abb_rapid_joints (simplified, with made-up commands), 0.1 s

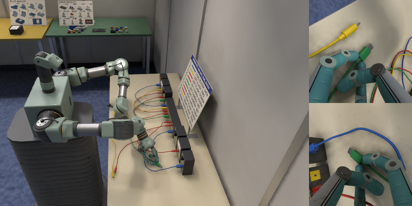R joints 102 18 -130 102 -147 102 112, 568 -223 16, 41 -54 -73, -44 59 -68, 21, tips 0 28 103, 12 6 146, -12 6 146. L joints 99 16 -124 117 -135 126 144, 389 219 16, 0 68 -73, 0 73 68, 21, tips 0 -28 102, 12 -5 146, -13 -5 146. Torso joints 297. Base. Camera 397 -1129 1127, 13 79 -60, 99 -13 4
T_ROB_R: MoveAbsJ [102.5,17.6,-130.3,101.6,-146.9,101.6,111.6], v10, fine, tool0;
T_ROB_R: g_MoveTo 20.9;
T_ROB_R: Set_thumb [0.0,28.1,102.5];
T_ROB_R: Set_index [12.4,5.8,146.0];
T_ROB_R: Set_middle [-12.4,5.6,146.1];
T_ROB_L: MoveAbsJ [98.8,16.2,-123.8,116.8,-134.5,125.8,144.3], v10, fine, tool0;
T_ROB_L: g_MoveTo 21.1;
T_ROB_L: Set_thumb [0.0,-28.4,102.3];
T_ROB_L: Set_index [12.2,-5.4,146.0];
T_ROB_L: Set_middle [-12.8,-5.4,146.0];
Set_torso [296.9];
Set_base [0.0,0.0,0.0];

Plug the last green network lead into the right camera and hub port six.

T_ROB_R: MoveAbsJ [102.1,17.6,-130.4,101.2,-146.9,101.4,111.5], v20, fine, tool0;
T_ROB_R: g_MoveTo 28.3;
T_ROB_R: Set_thumb [0.0,28.0,101.8];
T_ROB_R: Set_index [16.9,12.8,149.0];
T_ROB_R: Set_middle [-13.9,13.1,149.2];
T_ROB_L: MoveAbsJ [98.6,16.2,-124.0,116.6,-134.6,125.6,144.2], v20, fine, tool0;
T_ROB_L: g_MoveTo 27.8;
T_ROB_L: Set_thumb [0.0,-28.3,102.8];
T_ROB_L: Set_index [14.7,-12.4,150.0];
T_ROB_L: Set_middle [-14.4,-13.5,149.0];
